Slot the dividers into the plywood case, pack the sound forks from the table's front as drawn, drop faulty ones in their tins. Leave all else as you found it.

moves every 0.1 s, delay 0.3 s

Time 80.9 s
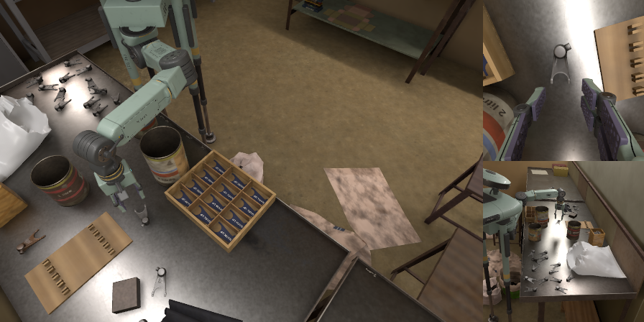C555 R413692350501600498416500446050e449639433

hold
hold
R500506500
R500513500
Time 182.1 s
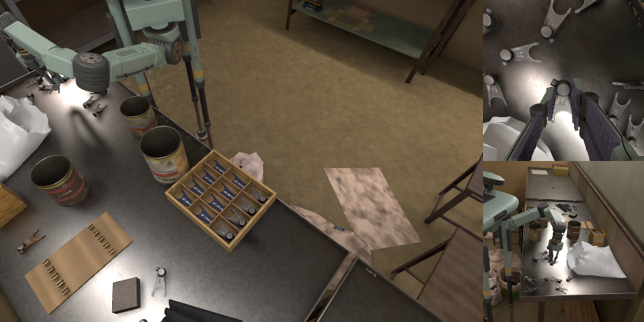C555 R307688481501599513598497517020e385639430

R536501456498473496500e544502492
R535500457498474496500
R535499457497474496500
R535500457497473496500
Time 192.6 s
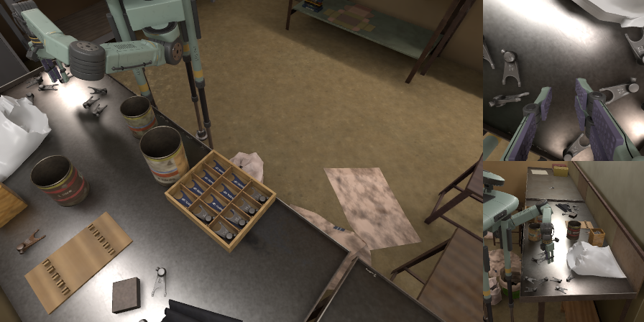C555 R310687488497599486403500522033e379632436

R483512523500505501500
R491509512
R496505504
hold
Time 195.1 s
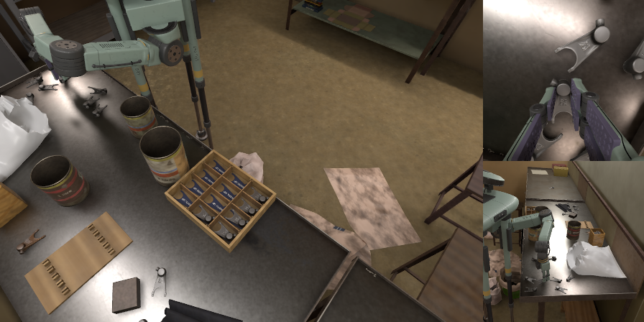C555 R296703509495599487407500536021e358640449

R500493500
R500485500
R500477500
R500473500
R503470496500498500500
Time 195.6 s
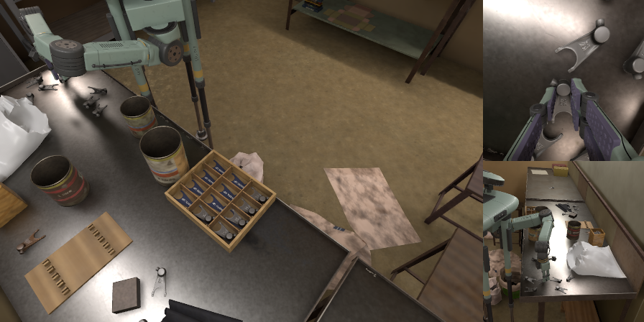C555 R296702509495599487407500536020e358639449

R508471490500496500500
R516475478500494500500e521491485
R525479466501492500500
R530488459501492499500
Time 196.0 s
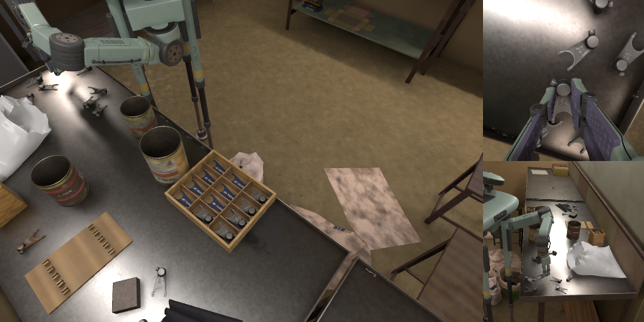C555 R296691508495599487406500535020e360634450

R532496457500493499500
R532500457500493499500
R532500456500493499500e544506475
R532500456500493499500
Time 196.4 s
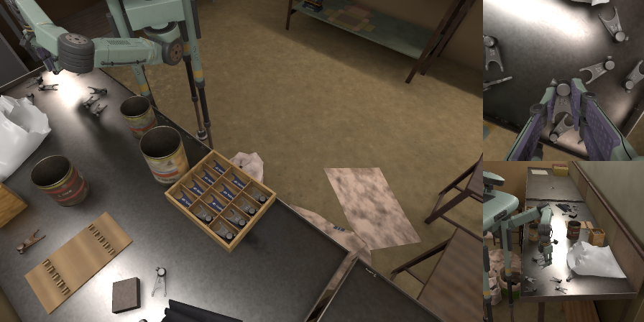C555 R306682495496599487403499525020e373630440

R532500456500493499500
R533501456500493499500
R533500455500493500500e548510486
R533500455500493500500e547512489
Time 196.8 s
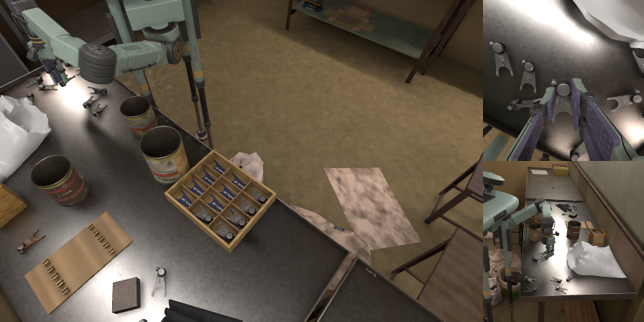C555 R320682476497599487401499515020e393632430

R533500456500493499500
R532500456500493499500
R532500457500493499500
R532500457500493500500e540511501
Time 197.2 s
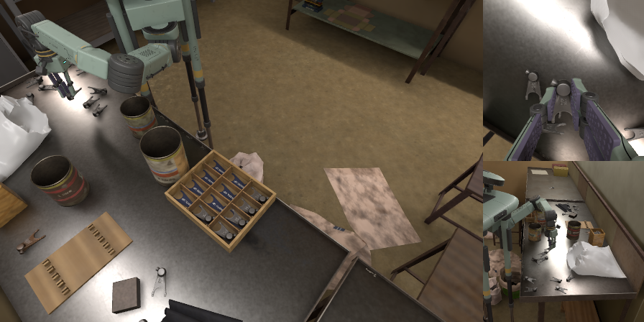C555 R334682456498599488400499504020e414636423

R533500455500492500500e539513502
R533500455500492499500e538501508
R532499456500493499500e537491513
R532499457499493500500e532495512
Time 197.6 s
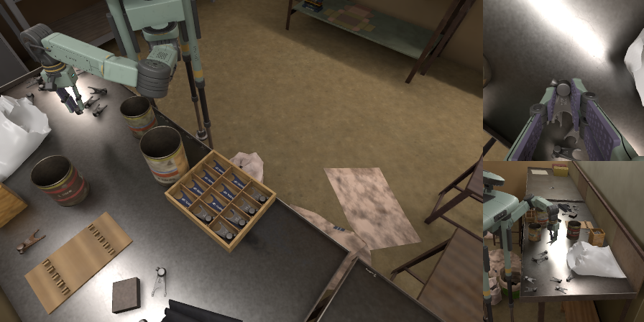C555 R348682437500599488400499494020e434640422

R532499456499493500500
R533500455500493500500
R533500456500493499500
R532500456499493499500
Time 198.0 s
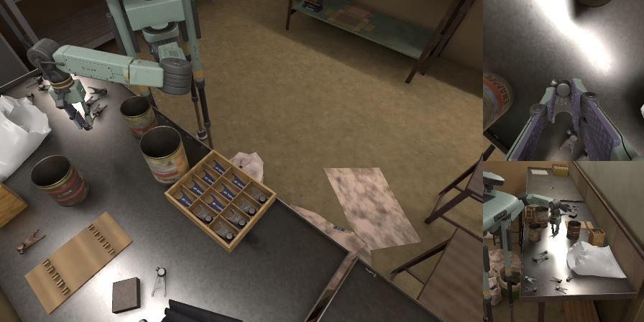C555 R362682418502599489402500483020e449640426

R532500456499493500500
R533500455499493500500e510507503
R532500456499493499500
R531499457499493499500
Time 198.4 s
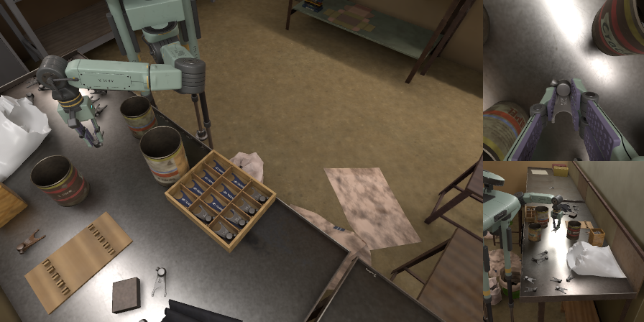C555 R376682398503599489404500472020e459642430

R533499456499493500500
R534499457499493500500
R535500459499492499500
R538500463499492499500
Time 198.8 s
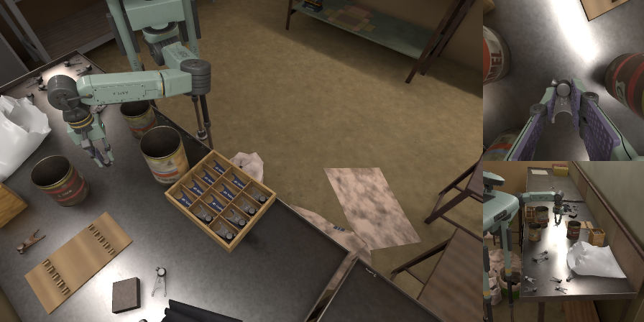C555 R390682379505599490407501462020e462644431

R542499466499492500500
R547499471499492500500
R549499477499492499500
R550499485499493499500
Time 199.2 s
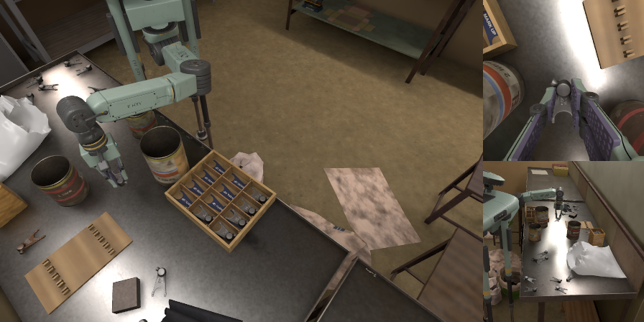C555 R406682361506599490412501452020e462645431

R552499491499493499500
R555499496499492500500
R555500499499492500500e520504513
R555500501499493499500e519505512
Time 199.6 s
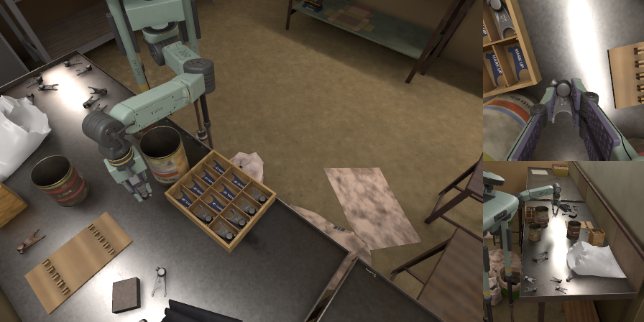C555 R430682350508599490419501441020e467645434

R553500502499493499500
R554503503500493499500
R550507503500493500500
R541512502499494500500
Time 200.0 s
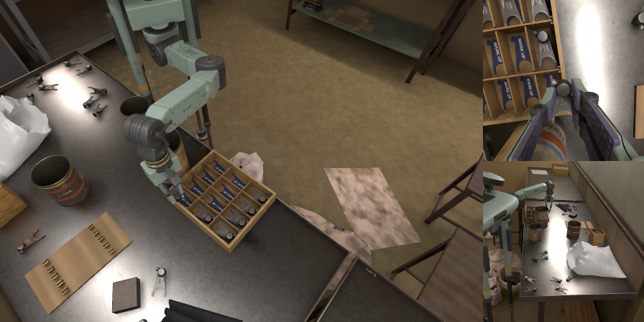C555 R451682350509599490426500433020e474646438

R531513501499496499500
R519510501500497499500
R510506500
R504503500
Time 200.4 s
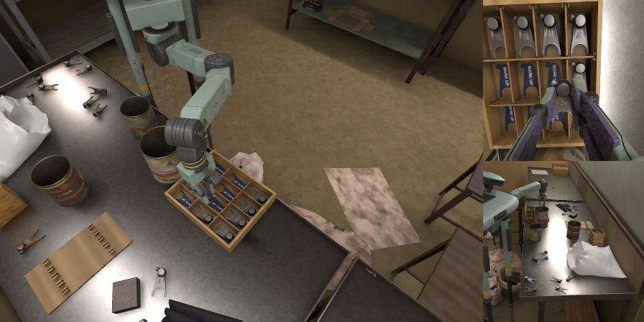C555 R473685351510599490433499426020e480648443

hold
hold
hold
R500506499
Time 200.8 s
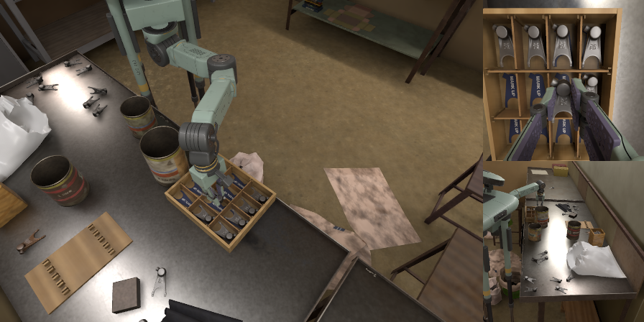C555 R478689351511599491435500424020e482650444

R500513499
R500518499
R500519500
R500519500
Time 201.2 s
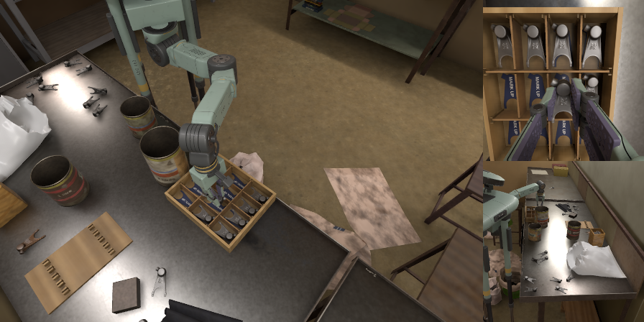C555 R478691350511599491435500424020e482650444

R500516500
R499510500
R499506500
R500503500
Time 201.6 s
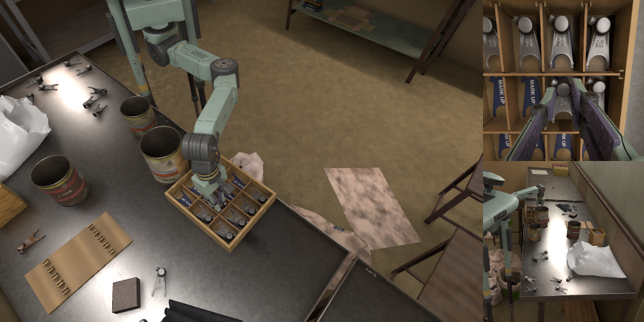C555 R479699350511599491435500424020e484655444

hold
hold
hold
R500499500500499500510
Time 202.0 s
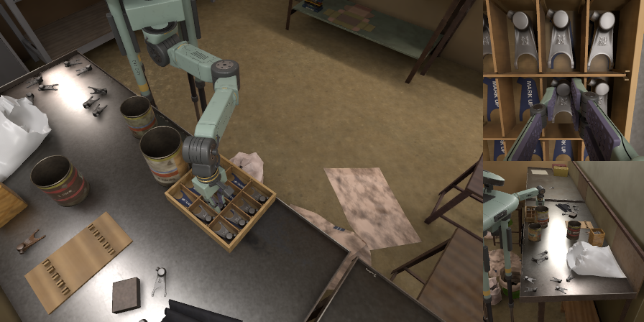C555 R478701350511599491435500424020e484656444

hold
hold
hold
hold
R499501500500500500492
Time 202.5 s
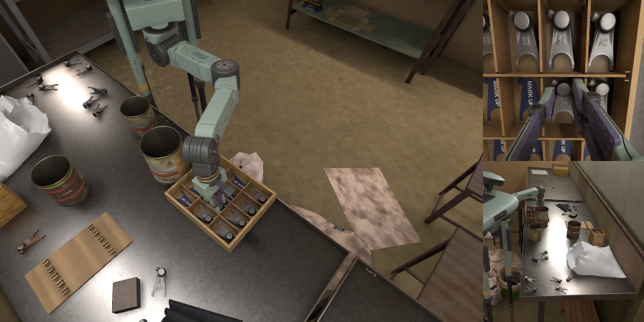C555 R479701350511599491436500423026e484656444

R499498500
R500492500
R500485500
R500479500
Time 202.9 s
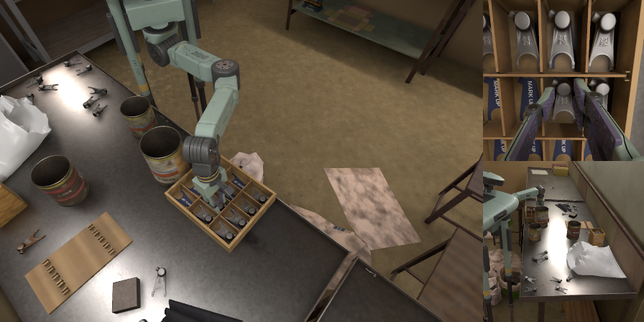C555 R478701350511599491436500423027e484656444

R495477500501505499500
R487476500502512498500
R473480499503520498500
R458488499504526498500
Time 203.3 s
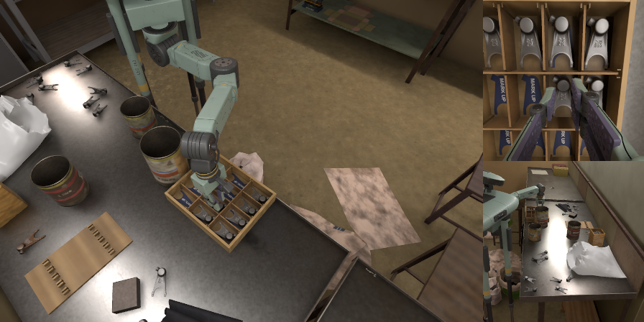C555 R478695350511599491436500423022e483653444

R448496498504529498511
R445499498504529497500
R446500498504528497500
R444500498505530498500
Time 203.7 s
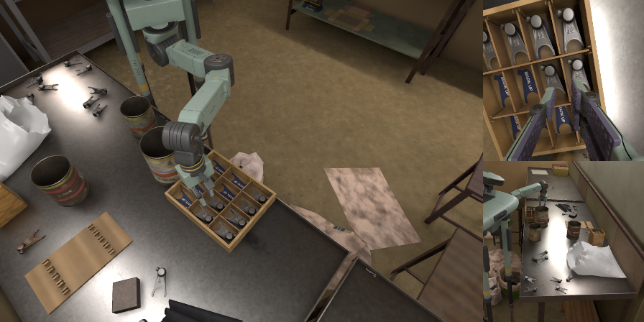C555 R467687350511599492418505444022e479648441

R446500500505529498500
R445500503504530498500
R446500508504531499500
R448500513505532499500
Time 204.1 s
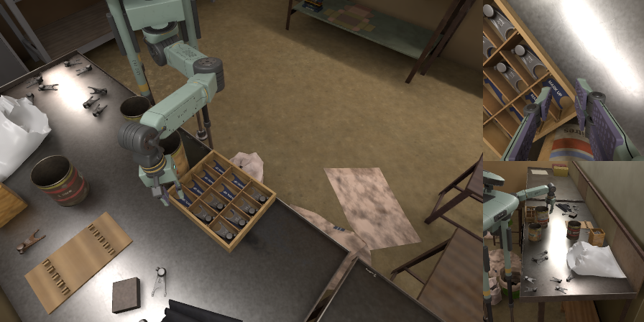C555 R443687350512599493402511485033e470647435

R449500518505533498500e484493494
R452500524505533498500e488491497
R455500531506533499500
R459500536506533499500
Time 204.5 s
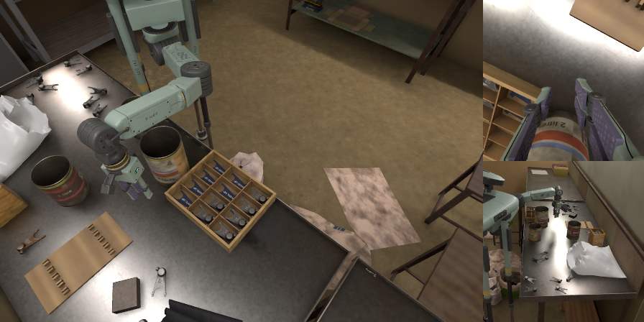C555 R419687353512599494407513533033e461646430

R463500541505533499500
R469500544505531499500
R473500546505530499500e502493503
R474500548506529500500e501487505
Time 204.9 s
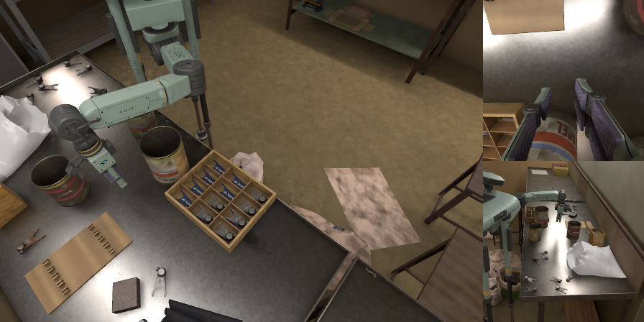C555 R397687368512599495440511579033e458643429

R475500550506528500500
R475500549505528500500
R475500550505529499500
R475500550506529499500
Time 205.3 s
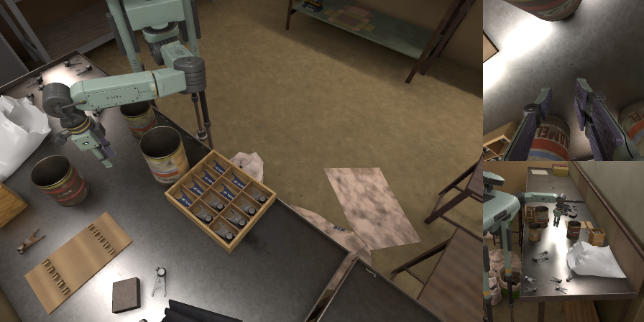C555 R387687386512599496476507597033e458640430

R475500549506529500500
R475500549506529500500
R475500549505528500500
R475500549505528500500
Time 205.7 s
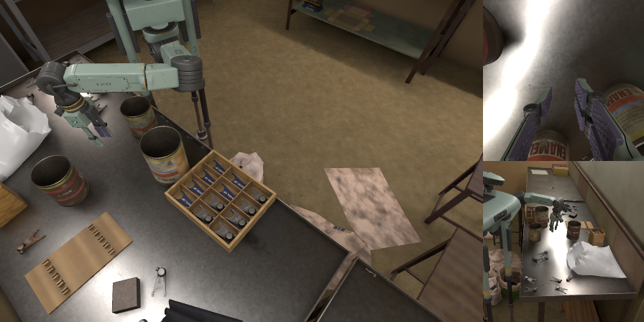C555 R376687408513599498520500598033e455640429

R475499550506529500500
R475500549506529500500
R474500549505528501500e466496494
R474500549505528501500e465488498
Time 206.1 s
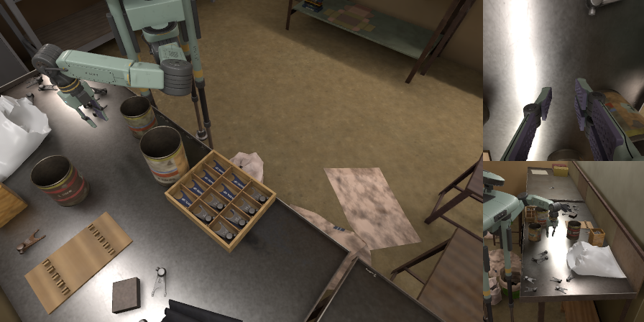C555 R365687430513599499560493580033e447641425

R475500550505529500500e459491498
R475500549505529500500
R474500549506529501500
R474500550506529501500
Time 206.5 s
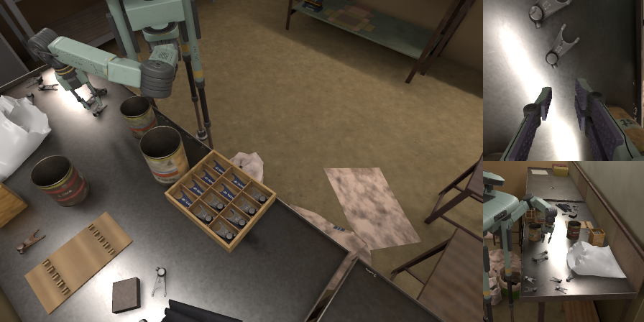C555 R354687451513599501588489546033e432639423

R474500550505529501500
R475500549505529501500
R475500548506528501500
R475500549506528502500
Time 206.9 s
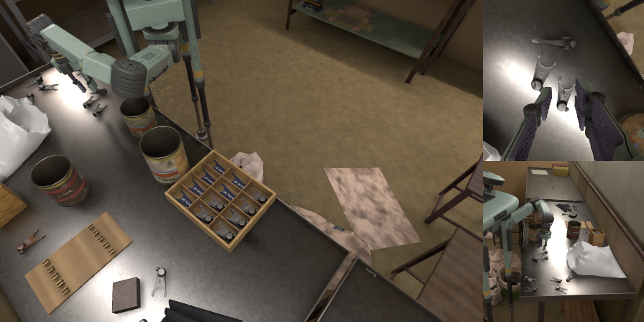C555 R344687473513599502599487503033e410639422

R475500549505528502500
R475500549505529502500
R475502549505529502500
R476505547505528502500
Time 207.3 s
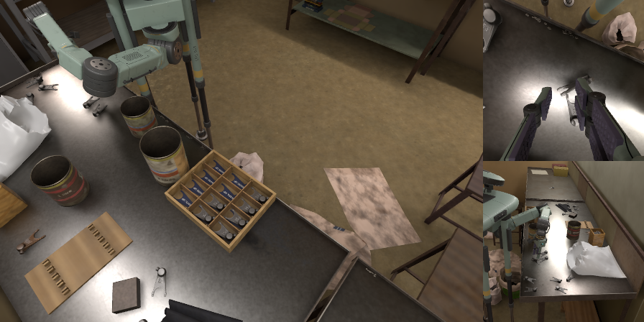C555 R332687497513599504589490455033e381642430

R478508542505526502500
R482512534504522502500
R487512524503516502500
R492509513502509501500
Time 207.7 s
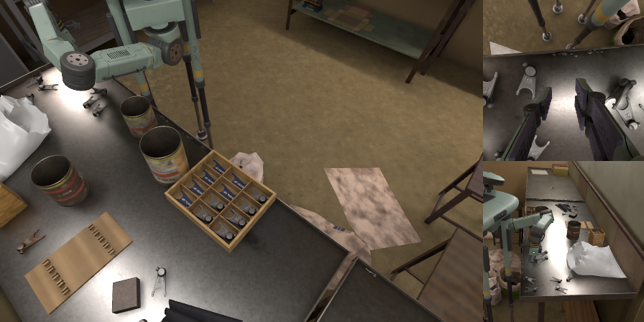C555 R322688516514599505565495424033e365645440

R496505505501504501500
hold
hold
hold
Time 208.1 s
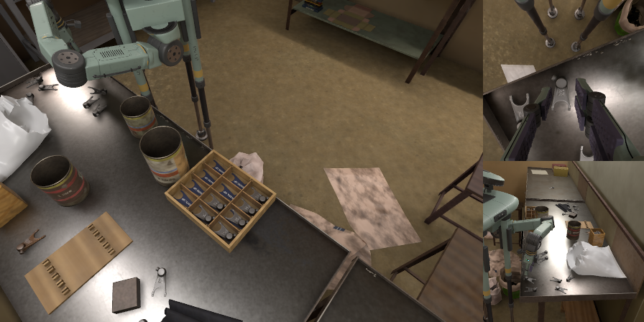C555 R316692527514599506544499410033e355649448

R500500500
hold
R500505500
R500510500500500500495
R500514500
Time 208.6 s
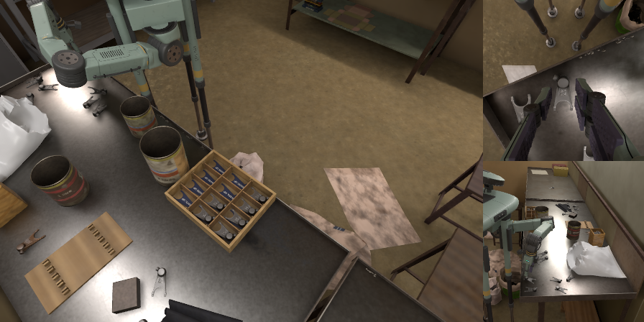C555 R316693528513599506543500410033e355650448

R501517500
R501516500
R500512500
R500508500
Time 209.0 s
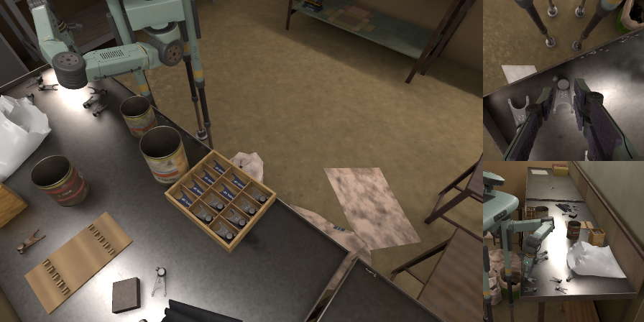C555 R316697528513599506543500410027e355651448

R500506500500500500494
R500503500
R500501500
R500501500
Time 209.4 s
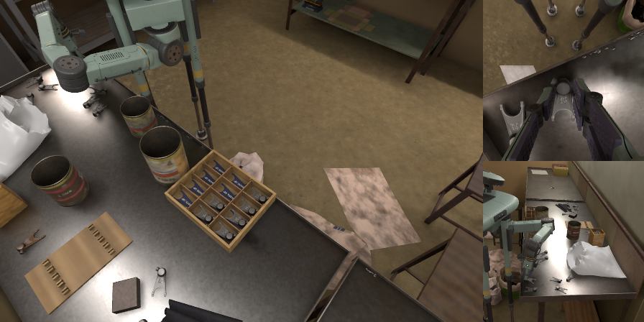C555 R317702528513599506543500410028e354654447

R500501500500500500494
hold
R500500500500500500493
R500500500500500500504
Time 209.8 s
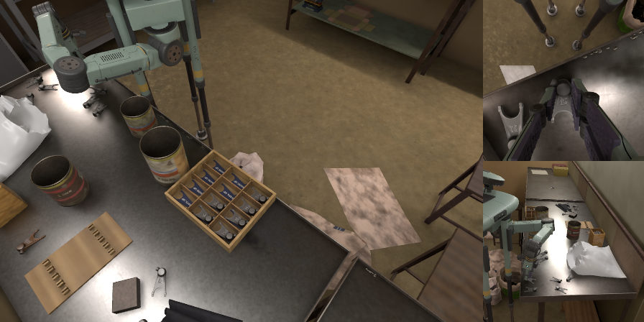C555 R317703528513599506543500410022e354655447

hold
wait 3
R500494500
R500486500
R500477501
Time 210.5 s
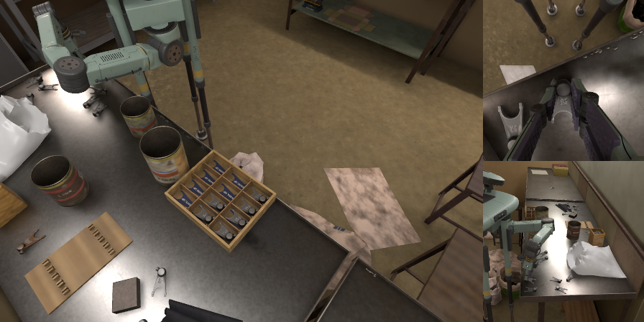C555 R317703528513599506543500410020e354655447

R501472499500498500500
R504473492499492499500
R508476482498485499500
R514484469497479499500
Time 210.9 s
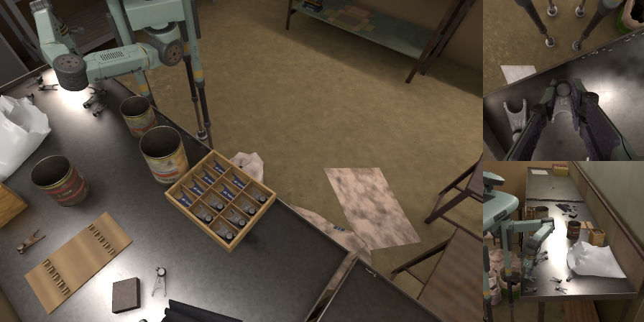C555 R317698528513599506543500410020e355652448

R520491456496474498500
R523497450496473498500
R524499449495472498500
R524500449495472498500
